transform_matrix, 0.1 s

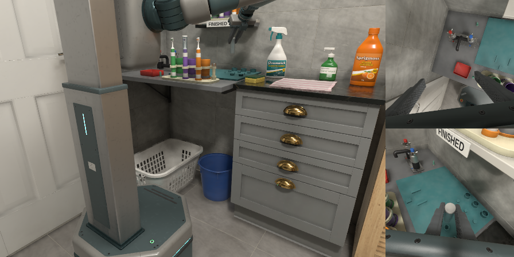R 661 -173 1073, 48 58 -66, 77 -63 1, 25. L 497 262 1335, 7 31 -95, 42 -87 -25, 128. Base. Camera -654 -836 1093, 76 55 -35, 58 -81 -1
right matrix: 0.416 0.773 0.478 0.661 0.517 -0.634 0.575 -0.173 0.748 0.008 -0.664 1.073; gripper: 0.025
left matrix: 0.904 0.422 0.073 0.497 0.381 -0.870 0.312 0.262 0.195 -0.254 -0.947 1.335; gripper: 0.128
base: 0.000 0.000 0.000

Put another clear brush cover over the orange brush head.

right matrix: 0.290 0.900 0.324 0.605 0.595 -0.435 0.676 -0.156 0.749 -0.003 -0.662 1.103; gripper: 0.023
left matrix: 0.904 0.422 0.074 0.497 0.381 -0.871 0.311 0.262 0.196 -0.253 -0.948 1.335
